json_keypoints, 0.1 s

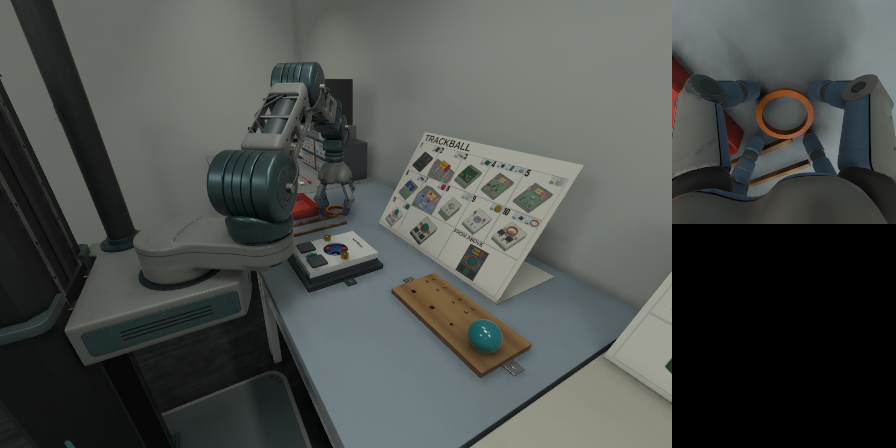R 517 287 819, 0 0 -100, 27 -96 0, 79, tips 0 -49 157, 49 0 157, 0 49 157, -49 0 157. Base. Camera 122 -572 1224, 37 81 -45, 90 -43 -2
{"arm": {"points": [517.7, 286.9, 938.9, 503.7, 334.6, 818.9, 530.7, 239.0, 818.8], "thumb": [0.0, -49.2, 157.2], "index": [49.3, 0.0, 157.3], "middle": [0.0, 49.2, 157.4], "ring": [-49.2, 0.0, 157.4]}, "base": [0.0, 0.0, 0.000]}

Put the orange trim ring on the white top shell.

{"arm": {"points": [517.7, 286.9, 938.5, 504.6, 331.5, 818.5, 529.8, 242.2, 818.4], "thumb": [0.0, -44.2, 157.2], "index": [44.3, 0.0, 157.3], "middle": [0.0, 44.2, 157.4], "ring": [-44.2, 0.0, 157.4]}, "base": [0.1, 0.0, 0.000]}
